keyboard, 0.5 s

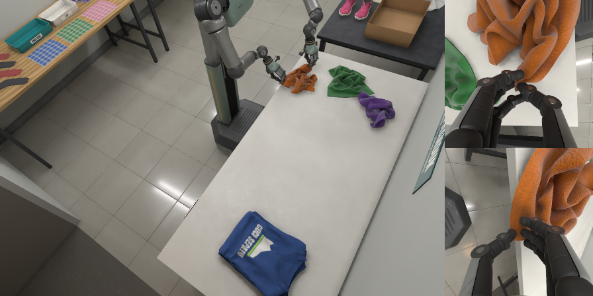R 192 1449 1417, 50 81 -31, 68 -59 -43, 6, tips 0 -13 145, 23 10 147, 0 10 147, -23 15 146. L 390 1383 1472, 11 98 -17, -56 20 81, 1, tips 0 5 144, 23 0 143, 0 -14 149, -23 8 141. Base. Camera 2266, -12 84 53, 99 14 0

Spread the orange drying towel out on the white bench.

R> d1 f1 x6 thumb 0 6 0 index 0 -8 0 middle 0 -8 -1 ring 0 -5 0 L> x1
